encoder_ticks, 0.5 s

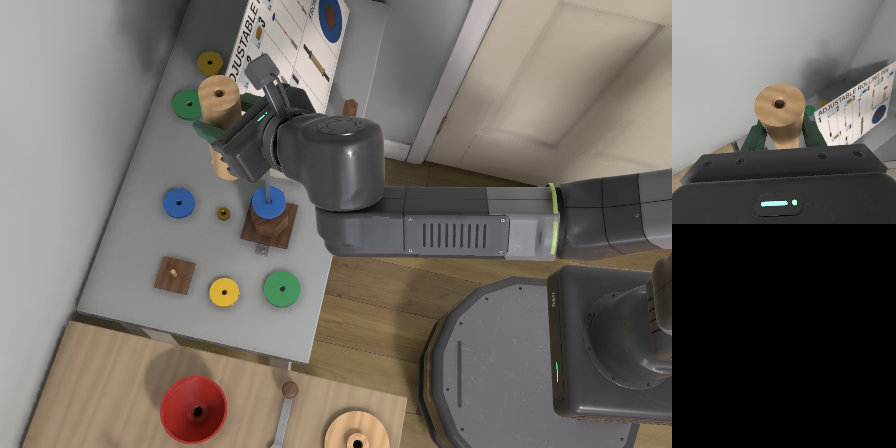R joints 0 32 71 -49 39 -115, 745 -155 447, 65 -48 -59, -60 -80 -1, 45. Torso joints 413. Camera 634 228 1132, -5 -35 -94, -99 -7 8
2053,2417,2856,1491,2497,744,45,413

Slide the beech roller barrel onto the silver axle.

2085,2360,2897,1499,2518,739,35,413
